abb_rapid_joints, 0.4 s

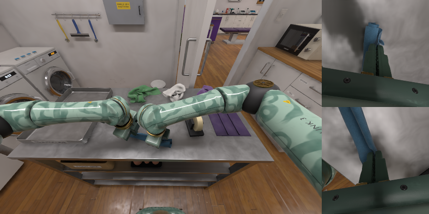R joints 95 9 -101 109 104 -106 67, 406 4 32, 22 -9 -97, 91 -34 24, 3. L joints 86 41 -93 123 92 -95 1, 436 125 33, 23 -9 -97, 90 -36 24, 2. Torso joints 299. Base. Head 0 45. Camera 163 0 477, 71 0 -71, 0 -100 0
T_ROB_R: MoveAbsJ [94.5,8.7,-101.5,108.9,104.1,-106.3,66.9], vmax, fine, tool0;
T_ROB_R: g_MoveTo 2.8;
T_ROB_L: MoveAbsJ [86.5,40.9,-92.7,122.9,92.3,-95.0,1.3], vmax, fine, tool0;
T_ROB_L: g_MoveTo 1.9;
Set_torso [298.8];
Set_base [0.0,0.0,0.0];
Set_head [0.0,45.0];

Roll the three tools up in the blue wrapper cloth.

T_ROB_R: MoveAbsJ [94.8,8.3,-101.8,109.1,104.3,-106.5,67.5], vmax, fine, tool0;
T_ROB_R: g_MoveTo 3.2;
T_ROB_L: MoveAbsJ [86.2,41.3,-92.7,123.5,91.7,-94.8,1.5], vmax, fine, tool0;
T_ROB_L: g_MoveTo 2.9;
Set_head [-0.1,45.0];
